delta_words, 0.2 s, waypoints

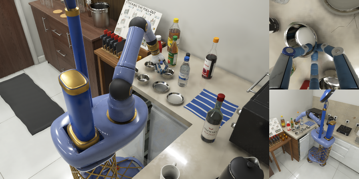R 198 970 1345, 35 93 -10, -90 36 26, 7, tips 0 -13 146, 10 5 145, -8 6 144. Base. Camera 1480, 0 65 76, 100 -1 0

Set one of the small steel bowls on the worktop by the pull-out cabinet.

R right 0 open 7t500497500i503503500m495502501
